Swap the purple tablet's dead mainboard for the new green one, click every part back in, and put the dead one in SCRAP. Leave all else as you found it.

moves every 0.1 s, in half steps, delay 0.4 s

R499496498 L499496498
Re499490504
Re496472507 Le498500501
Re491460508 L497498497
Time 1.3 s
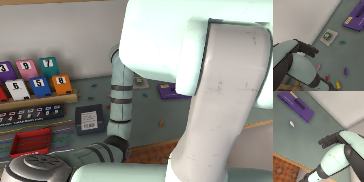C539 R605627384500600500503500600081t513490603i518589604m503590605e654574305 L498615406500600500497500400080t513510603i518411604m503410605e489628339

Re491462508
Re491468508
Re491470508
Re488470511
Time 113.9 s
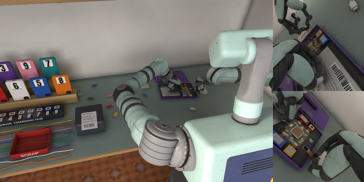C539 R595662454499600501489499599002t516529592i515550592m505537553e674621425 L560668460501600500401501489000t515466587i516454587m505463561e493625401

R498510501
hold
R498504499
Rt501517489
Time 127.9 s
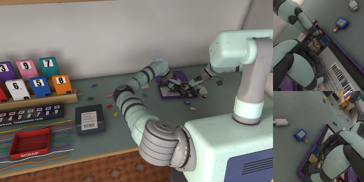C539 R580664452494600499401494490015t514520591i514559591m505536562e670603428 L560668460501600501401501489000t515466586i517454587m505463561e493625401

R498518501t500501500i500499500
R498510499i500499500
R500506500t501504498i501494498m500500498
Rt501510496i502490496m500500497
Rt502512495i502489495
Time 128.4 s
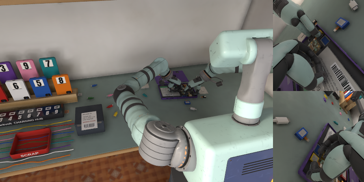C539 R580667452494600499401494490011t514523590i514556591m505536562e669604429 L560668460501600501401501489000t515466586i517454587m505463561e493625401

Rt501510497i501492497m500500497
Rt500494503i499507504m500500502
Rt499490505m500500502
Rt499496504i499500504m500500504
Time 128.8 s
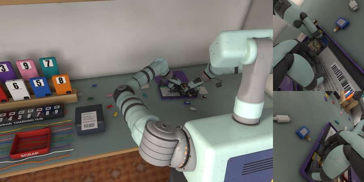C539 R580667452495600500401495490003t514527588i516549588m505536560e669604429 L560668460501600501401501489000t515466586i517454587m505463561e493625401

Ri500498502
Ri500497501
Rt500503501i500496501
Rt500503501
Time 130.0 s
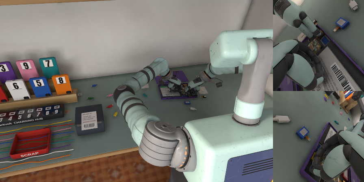C539 R580667452494600500401494490000t514532590i516544591m506536563e669604429 L560668460501600500401501489000t515466586i517454587m505463561e493625401

Rt503513492i503488492m500500498
Rt504520485i505481484m500500497
Rt505522482i505480482m500500497
Rt505522483m500500497
Rm500500497
hold
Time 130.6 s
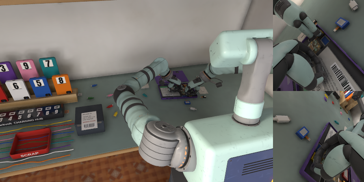C539 R580667452494600500401494490000t514534589i516542590m506536560e669604429 L560668460501600501401501489000t515466586i517454587m505463561e493625401

Rt505522482i505480482m500500497
hold
Rm500500497
hold
Rm500501498
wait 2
R498504499t504520485i504482485
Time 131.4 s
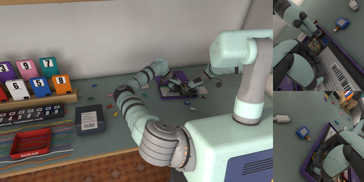C539 R580667452494600500401494490000t514535590i516542590m506537554e669604429 L560668460501600501401501489000t515466586i517454587m505463561e493625401

R498502499t502509493i502493493m500500504
R498500501t500495501i499507500m500499508
R498496501t500489501i498512501
R498486499
R498482499499500502500t500493501
R499488502m499500502
R499496502i500501500
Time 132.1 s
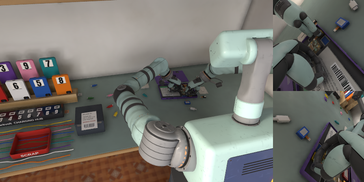C539 R580667452494600499401494490000t515534589i516545590m506536558e669604429 L560668460501600500401501489000t515466586i517454587m505463561e493625401

hold
hold
R500510500e495498503
R500520500501500498500e493504504
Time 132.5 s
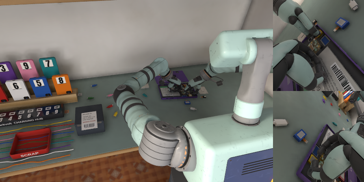C539 R580664452493600499401493490008t514525591i515554592m505536562e670603428 L560668460501600501401501489000t515466586i517454587m505463561e493625401

R498518501
R498510501
R500506500
Rt500499500
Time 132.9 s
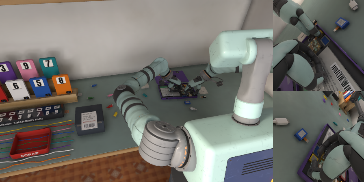C539 R580666452494600500401494490008t514525591i515554591m505536562e669603429 L560668460501600501401501489000t515466586i517454587m505463561e493625401

hold
hold
Ri500495500
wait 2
Rt501500500i500499499
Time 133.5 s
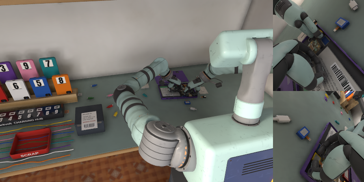C539 R580667451495600500401495490008t514525590i515554591m505536562e669603429 L560668460501600501401501489000t515466586i517454587m505463561e493625401

Rt501504499i501496498m500500499
Rm500500498
hold
Rt501505499i501495498
Rt501505498m500500499
Rt501506498i501494497m500501498
hold
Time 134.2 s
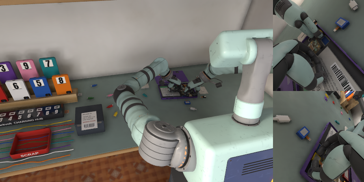C539 R580667452494600500401494490006t514525590i515552592m505536560e669603429 L560668460501600501401501489000t515466586i517454587m505463561e493625401

Rt501507497i501492496
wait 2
R499502502t501509496i501491495
R499500502
Rt501510496i502490495m500500499
hold
Rt501511495i502489494
Rt502512494i503488493
hold
Rt502513494i502486493m500500499
Rt501514493i499486492
hold
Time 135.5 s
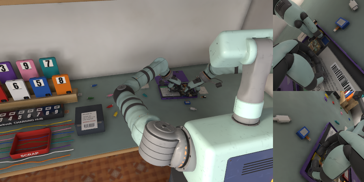C539 R580667452494600500401494490006t515526590i516552592m505537558e669603429 L560668460501600501401501489000t515466586i517454587m505463561e493625401

Rt501515492i500485491
Rt503516492m500500499
hold
Rt503517491i502484490
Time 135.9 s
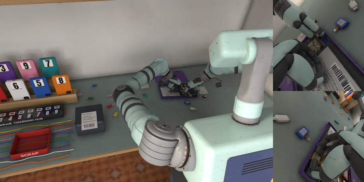C539 R580667451494600500401494491006t514526590i516551592m505537557e669603429 L560668460501600501401501489000t515466586i517454587m505463561e493625401

hold
Rt502518490i502483489m500500499
hold
Rt504520489i504482488
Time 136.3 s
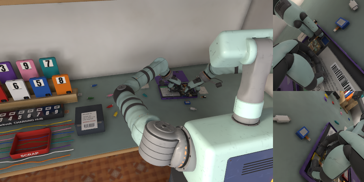C539 R580667452494600500401494490006t515526591i517551592m505537556e669603429 L560668460501600501401501489000t515466586i517454587m505463561e493625401

hold
Rt504521488i504481487
hold
Rt504522487i504480486m500500499
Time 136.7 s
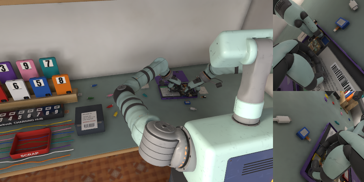C539 R580667451494600500401494490006t514526591i516551592m505537554e669603429 L560668460501600501401501489000t515466586i517454587m505463561e493625401

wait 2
Rt504523485i504479484
hold
R499498502
R499496502t504524484i504478483m500501499
R499492502
R499490502t505525483i505477482
R499488502
R500488500
hold
Rt503526481
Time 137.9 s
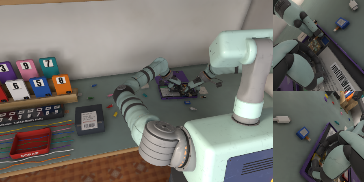C539 R580666452494600500401494490006t514526591i516552592m505538553e669603429 L560668460501600500401501489000t515466586i517454587m505463561e493625401

hold
hold
R499494502t502523483i505479485m500500499
R500488500t502522485i504481487
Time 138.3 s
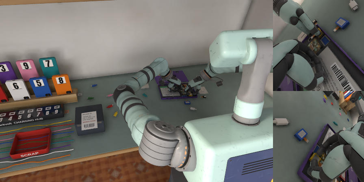C539 R580665452494600500401494490006t516526592i515551592m505538553e669602428 L560668460501600501401501489000t515466586i517454587m505463561e493625401

R502486494t502520486i504482488
R504486485t502519487
R510492465i503483489
R516498451t501518488i503484489
R518508453
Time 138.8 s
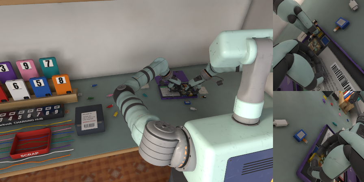C539 R580663451494600500401494490006t515526592i515551592m505538553e670601428 L560668460501600501401501489000t515466586i517454587m505463561e493625401

R512518464498498499500i503484490
R506524481t502517489e500504500
R502524494
R498516499
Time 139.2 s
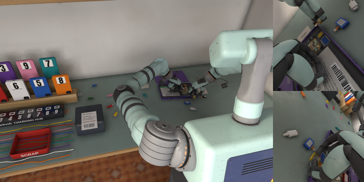C539 R584663441494600500401494490006t515526591i516551592m505538552e675599425 L560668460501600501401501489000t515466586i517454587m505463561e493625401

R498510501i503485490
hold
hold
Rt501513493i501488493
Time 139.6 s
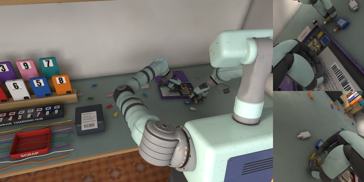C539 R585667439494600499401494490006t515526591i515551592m505538552e675600425 L560668460501600500401501489000t515466586i517454587m505463561e493625401

R499500502t500505498i499495498
R499498502t500499500i499500500
R499494502t500498500i500501500
R498484501t500498500i500503500
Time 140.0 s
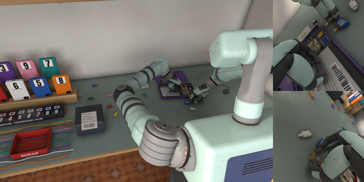C539 R584668439494600499401494490006t515526591i516551592m505538552e675600425 L560668460501600501401501489000t515466586i517454587m505463561e493625401

R499476504t500497500i500505500m500500501
R498478522t499492501i499509499m500499504
R494482548501500498500t499493500i499508499m500498506
R492490573m500499506
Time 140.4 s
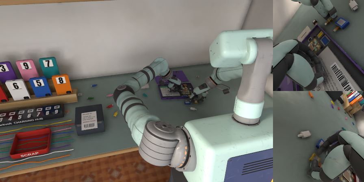C539 R584666439494600499401494490008t515524591i515552592m505538552e675600425 L560668460501600500401501489000t515466586i517454587m505463561e493625401

R491498591501502496500t499499499m500500505
R491500597501502496500m500500504
R487500596501500496500e444518528
R479500588501500496500e436514527
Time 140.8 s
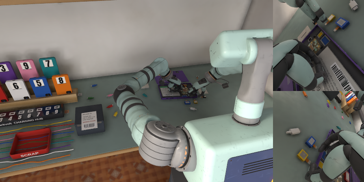C539 R584662449495600499401495489019t514517591i514561592m505536558e673600426 L560668460501600501401501489000t515466586i517454587m505463561e493625401

R467500572501502496500
R451502540501502496500
R442504513
R460514503
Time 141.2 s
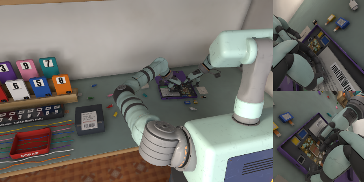C539 R581662469498600499401498490019t514517590i514562592m505536562e661604432 L560668460501600501401501489000t515466586i517454587m505463561e493625401

R484522499
R496520499
R498512499
R499506502
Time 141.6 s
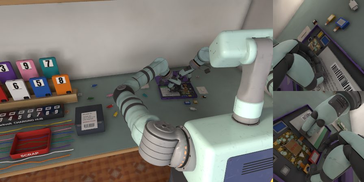C539 R571664474500600499400500490019t514517590i514562592m505536562e650607435 L560668460501600501401502489000t515466586i517454587m505463561e493625401

R499504502501500498500
Rt500500501
hold
Rt500502501i500497500
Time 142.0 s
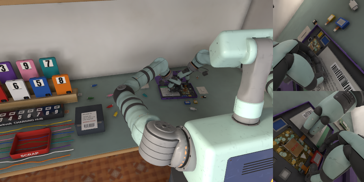C539 R571666474499600500400499491019t514517590i514562592m505536562e649608435 L560668460501600501401501489000t515466586i517454587m505463561e493625401

Rt500505501i500495500
Ri500495500
Ri500499500
Ri500500499
Ri500501500
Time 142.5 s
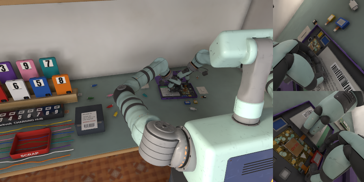C539 R571666474500600500400500491018t514518590i514560592m505536562e649608435 L560668460501600501401501489000t515466586i517454587m505463561e493625401

Rt501503500
hold
Rt501503500
Rt500503499i500496499
Rm500500499
Ri501495499
Ri501495498m500500498
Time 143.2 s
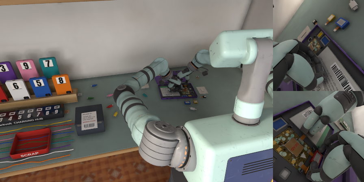C539 R570666474500600500400500491014t514521590i514559592m505536561e649608435 L560668460501600501401501489000t515466586i517454587m505463561e493625401

Rt501505498i501494498
Rt501506498m500500498
hold
R500502500t500507498i501493498
hold
Rt501509498i502491497m500500499
hold
Rt501510497i502490496
R500502500
Rt501511496i502489495
hold
Rt501512496i502487495m500501499
Rt501513495
hold
Rt501514494i502486493m500500499
hold
Rt501515494i502485493
hold
Rt502517493i503484492m500500499
hold
Rt502518492i503482491
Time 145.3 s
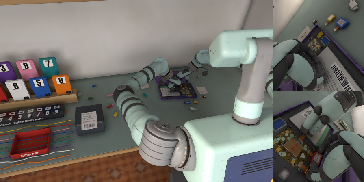C539 R570666474500600500400500491014t514522590i515559592m505537556e649608435 L560668460501600501401501489000t515466586i517454587m505463561e493625401

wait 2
Rt502519491i504481490m500500499
hold
Rt502520490i503480489
hold
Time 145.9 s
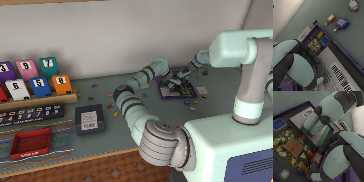C539 R570666474500600500400500491014t514522591i514559592m505537556e649608435 L560668460501600501401501489000t515466586i517454587m505463561e493625401

Rt501522489i499479488
hold
Rt504521490i496486492m500500499
Rt503518491i500494500
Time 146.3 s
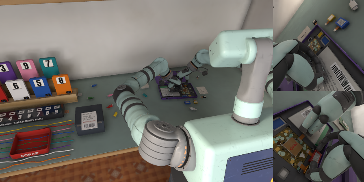C539 R570666474500600500400500491013t515522591i524558592m505537555e649608435 L560668460501600501401501489000t515466586i517454587m505463561e493625401

Rt503518491i500495502
Rt503520488i501493499m500501499
Rt504522485i502490496
Rt504524483i502488493
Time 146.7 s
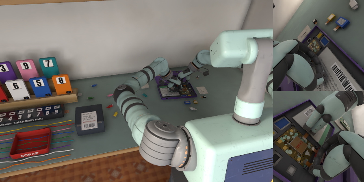C539 R572667474500600500400500491000t515531588i518540583m505537554e650608435 L559668460501600501401501489000t515468586i517455587m505463561e493625401

R498500501t504525481i503486491 L498500501500500500500
Rt504526480i503486489
Rt505524482i504484488
R497500495t505523482i504484486 Li499496502
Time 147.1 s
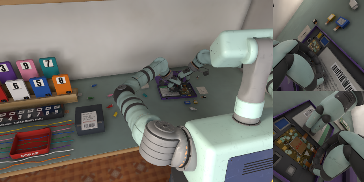C539 R572666474500600500400500491000t515532590i517540587m505538553e650608435 L559668460501600501401501489000t515468586i517455587m505463561e493625401

hold
R499498498t506520484i504484486
R500490500t506509494i502495495m500499502
R499482502500498500500t503488503i498516505m500499503
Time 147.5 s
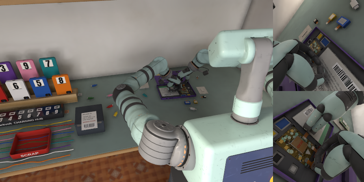C539 R571666475500600500400500491000t513537589i517541589m505538553e650608435 L559667460501600501401501489000t515469589i516453590m505463561e492625401

R499480504500496500500t501478504i496524506m500499508
R498480506500496500500t503479505i497522505
R498480506500494500500t503484504m500500505
R498480506500494500500t502493501m500500503
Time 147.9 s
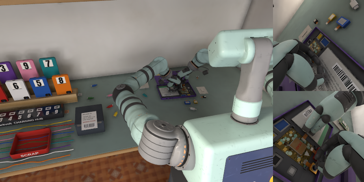C539 R571665475500600500401500490000t510540586i517539586m505537555e650607435 L559667460501600501401501489000t515470589i516452590m506463561e492625401

R498480508500496500500t501497500
R498484506500496500500
R499490502
hold
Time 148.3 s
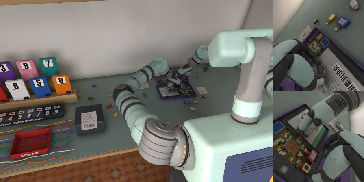C539 R571660477500600500401500486017t513519591i514561591m505537562e648606435 L559667460501600501401501489000t515470589i516452590m506463561e492625401

hold
hold
hold
hold
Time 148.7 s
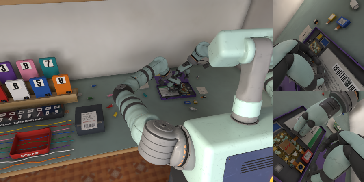C539 R570658478500600500401500484018t514518590i514561591m505536563e647606436 L559667460501600501401501489000t515470589i516452590m506463561e492625401

hold
hold
R503500497
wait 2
R496504501
R489510503
R484514504502498501500
R484516504e474526503
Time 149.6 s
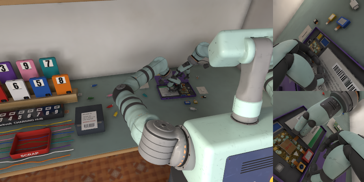C539 R571659478500600500401500484018t514518590i514561591m505536563e647606436 L559667460501600501401501489000t515470589i516452590m506463561e492625401

R491510504e481524501
hold
hold
hold
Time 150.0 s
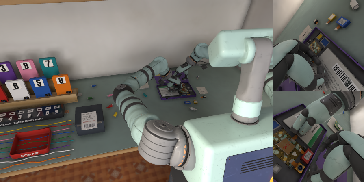C539 R568661479500600500401500483018t514518590i514561591m505536563e643609436 L559667460501600501401501489000t515470589i516452590m506463561e492625401

R501504488t500499500i499501500
R504510478500502500500
R506514479
R504516485
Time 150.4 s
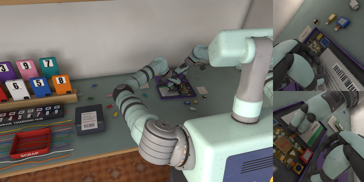C539 R567662479500600501401500483018t514518590i514561591m505536563e643610436 L559667460501600501401501489000t515470589i516452590m506463561e493625401

R501512490
R501506496
hold
hold
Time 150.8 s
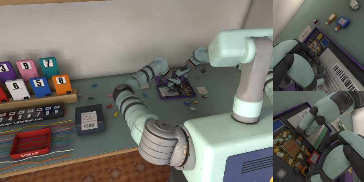C539 R568666475500600501401500484020t513517590i514562591m505536563e646611436 L559667460501600501401501489000t515470589i516452590m506463561e493625401

Rt500502500i500497500
Rt501504500i501495500
hold
Rt501504501i500501500
Ri500501500
